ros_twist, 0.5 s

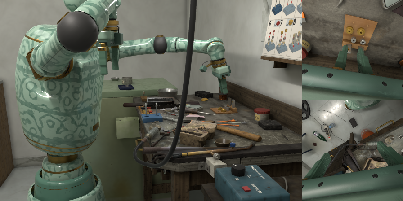R 295 -187 269, 0 0 -100, 0 100 0, 110. L 691 311 106, 22 7 -97, -28 96 1, 23. Base. Camera 598 -1123 376, -17 96 -22, 98 17 -2

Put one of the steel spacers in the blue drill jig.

right_twist: {linear: {x: 0.000, y: 0.000, z: 0.000}, angular: {x: 0.00, y: 0.00, z: 0.00}}
right_gripper: {position: 0.110}
left_twist: {linear: {x: 0.020, y: 0.019, z: -0.077}, angular: {x: 0.01, y: -0.02, z: 0.01}}
left_gripper: {position: 0.023}
cmd_vel: {linear: {x: 0.000, y: 0.000}, angular: {z: 0.000}}
